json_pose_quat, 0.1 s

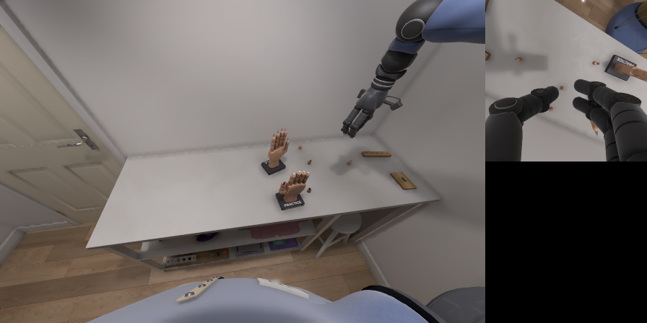R 701 -445 1188, -2 1 -100, -56 83 2, 22, tips 0 -23 177, 15 21 178, -15 22 178. Base. Camera 134 -5 1607, 67 3 -75, 4 -100 0
{"arm": {"position": [0.701, -0.445, 1.188], "rotation": [0.006, 0.296, -0.955, -0.008], "gripper": 0.022, "thumb": [0.000, -0.023, 0.177], "index": [0.015, 0.021, 0.178], "middle": [-0.015, 0.022, 0.178]}, "base": [0.000, 0.000, 0.000]}

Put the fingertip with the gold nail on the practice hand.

{"arm": {"position": [0.736, -0.505, 1.150], "rotation": [0.004, 0.230, -0.973, 0.000], "thumb": [0.000, -0.023, 0.176]}, "base": [0.000, 0.000, -0.001]}
